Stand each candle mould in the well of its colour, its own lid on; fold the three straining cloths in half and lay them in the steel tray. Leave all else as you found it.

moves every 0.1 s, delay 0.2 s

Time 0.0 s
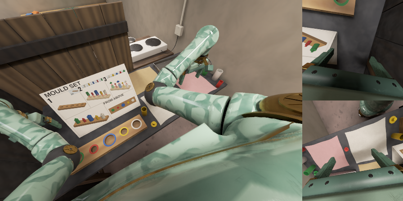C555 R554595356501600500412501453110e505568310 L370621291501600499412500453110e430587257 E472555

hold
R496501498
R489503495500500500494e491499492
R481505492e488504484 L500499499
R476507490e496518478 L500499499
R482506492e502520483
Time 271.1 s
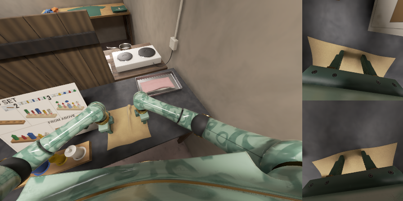C555 R488651322500600500532500405052e552591288 L436651306500600500473500596052e392589249 E494555

hold
L499501498
hold
hold
R501498500 L500499499
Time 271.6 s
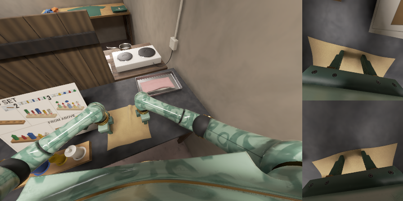C555 R490651322500600500529500404052e553592288 L436651306500600500471500596052e392589248 E494555

R500496501 L500496500
R499497502 L501497502
R498499502 L501499504
R498503501 L501503502
R499505500 L500505501
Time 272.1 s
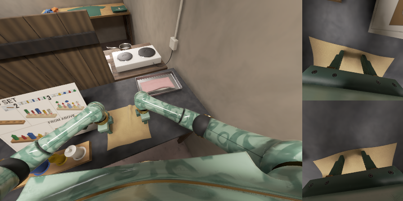C555 R490650322501600500529500404053e553592288 L436650306500600500471500596052e392588249 E494555

R500504500 L500504499
R500503500
L500503500
hold
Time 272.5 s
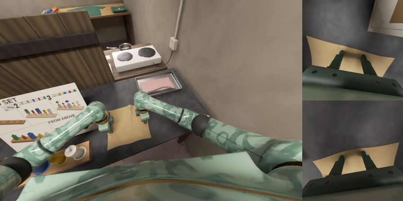C555 R489651323501600500529500404053e552592288 L436651307500600500471500596052e392589250 E494555

R500503500500500501493 L500503500500499500493
hold
R501503500 L500503500500500500500
hold
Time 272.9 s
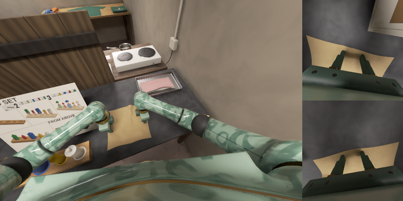C555 R489651323500600500529500404046e552592288 L436651307500600500471500596046e392589250 E494555

R501503500500500500495 L500503500500500500495
hold
R501503500500500500494 L500503499500500500494
hold
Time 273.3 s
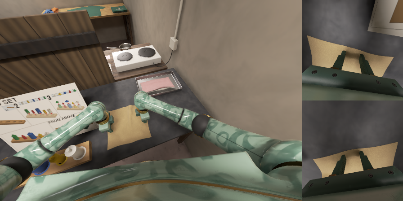C555 R489651323500600500529500404042e552592288 L436651307500600500471500596042e392589250 E494555

R501503500500501500495 L499503500500500500494
hold
R501503500500500500494 L499503500500500500495
hold
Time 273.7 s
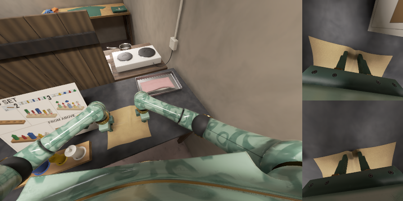C555 R489651323500600500528500404032e552592288 L436651307500600500471500596031e392589250 E494555

hold
R501503500500500499494 L500503500500500500494
hold
hold
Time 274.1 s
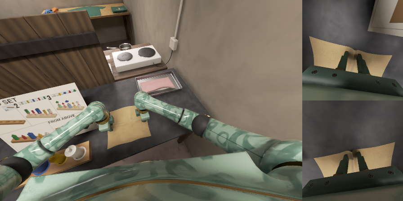C555 R489651323500600500528500404021e552592288 L436651307500600500471500596022e392589250 E494555

hold
R500503500500500500495 L499503500500500500494
hold
hold
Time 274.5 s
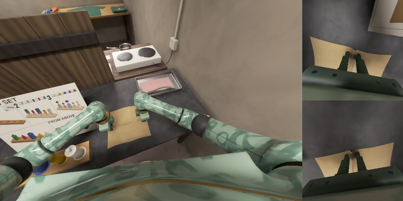C555 R489651323501600500528500404017e552592288 L436651307499600500471500596016e392589250 E494555

hold
hold
R500500500 L500500500
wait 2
R500500500
hold
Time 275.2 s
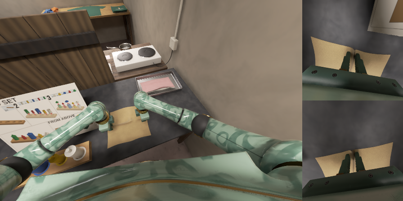C555 R489651322501600500528500404016e552592288 L436651307499600500471500596016e392589250 E494555

R500501500500500500495 L500501500500500500495
hold
R500502500500500500494 L500502500500500500493
R500502500500500500494 L500502500500500500495
hold
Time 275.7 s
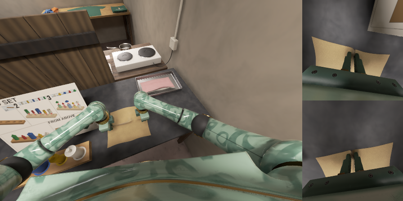C555 R489651323501600500528500404011e552592288 L436651307499600500471500596011e392589250 E494555

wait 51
R500498500 L500498500500501499500
R500492500500501501500 L500492500500502499500
R500485500 L500485500
R501480499 L500480499
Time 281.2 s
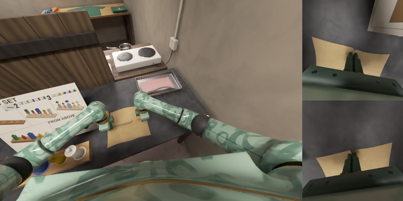C555 R489651323501600500528500404003e552592288 L436651307500600500471500596003e392589250 E494555

R500476499 L500476499
R500473500 L499473500
R500472500 L500472500
R501473500 L500473500
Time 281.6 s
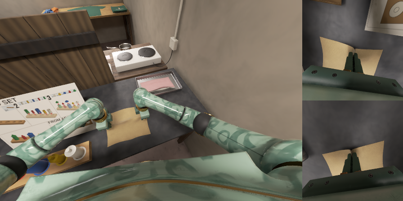C555 R489643322500600500527500404003e553591290 L436643307500600501472500596003e390586251 E494555

R501473500 L500473500
R501472501501500500500 L501473500500500500500
R502473501502500500500 L501473501501500501500
R503473502502500500500 L502473502502500501500e497490509
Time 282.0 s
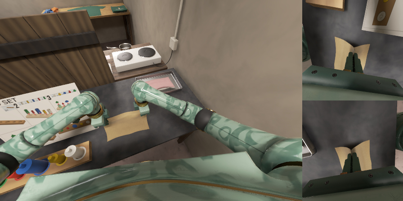C555 R489631323499600500527501404003e554587293 L436631307500600501473499596003e386581254 E494555

R503473503503500501500 L503473504503500501500e498491510
R503474504504500501500 L504474505504500501500
R504478504504500501500 L503478504504500501500
R503482504503499501500e503493506 L503482503503500501500
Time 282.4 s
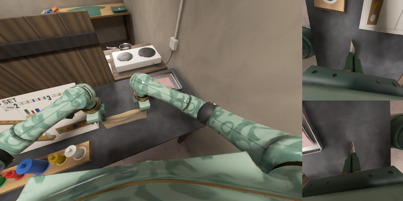C555 R490619324498600505527505404003e557583298 L437619308499600504472496596003e384576258 E494555

R502488503502500500500 L502488502502500501500
R501492502501500500500 L502492502502500501500
hold
R501499500
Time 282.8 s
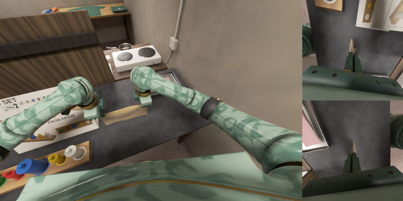C555 R491611326497600509528510404003e558579301 L438611310498600509472491596003e383572262 E494555

hold
hold
hold
hold
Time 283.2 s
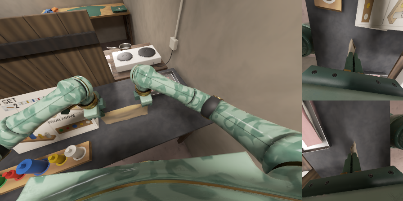C555 R492610326497599510528510404003e559579301 L438610310497599510473490596003e383572263 E494555

L500499499
hold
hold
hold
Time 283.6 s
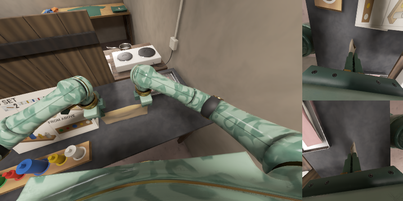C555 R492610326497600510528510404003e559579302 L438610310497599510472490596003e383572262 E494555

hold
hold
hold
R503498504502500501500 L504499504501500500500
R508497509503500501500 L508498509502500500500
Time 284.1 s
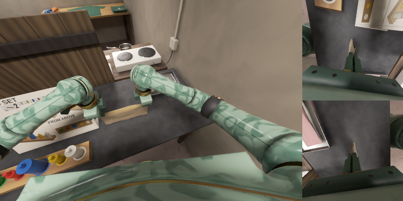C555 R492610326497600510528510404003e559579301 L438610310497599510473490596003e383572262 E494555

R513496515504500501500 L513496515504500501500
R516495520505500501500 L516494520505500502500
R520494525507500502500 L520493523506500502500
R522493527508500502500e515506494 L523493527507499502500e524506521
